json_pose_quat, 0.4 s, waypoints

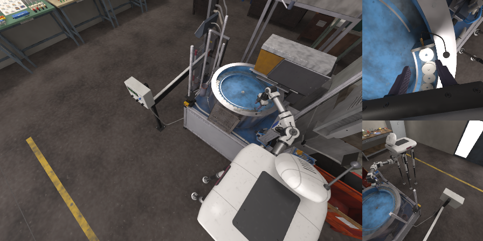R 805 290 179, 1 1 -100, -70 -71 -1, 54. Base. Camera -214 325 1235, 34 33 -88, 68 -73 -1
{"arm": {"position": [0.805, 0.290, 0.179], "rotation": [0.005, -0.925, 0.381, -0.005], "gripper": 0.054}, "base": [0.000, 0.000, 0.000]}

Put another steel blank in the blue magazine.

{"arm": {"position": [0.815, 0.304, 0.102], "rotation": [0.007, -0.925, 0.381, -0.006]}}
